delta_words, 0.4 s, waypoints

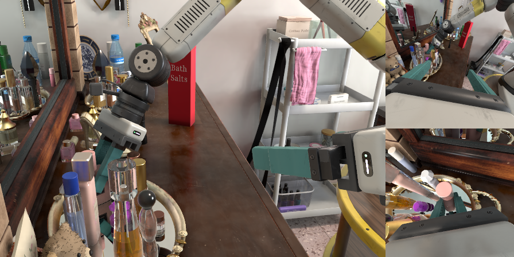R -196 389 620, -43 82 -38, -65 1 76, 25. L 133 183 365, -39 40 83, 91 3 41, 110. Camera 1305, 0 40 92, 100 -1 0

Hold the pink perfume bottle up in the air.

R right 5 up 59 away 6 tipaway 0 close 25 L left 24 up 2 away 60 tipnear 5 cw 7 close 52
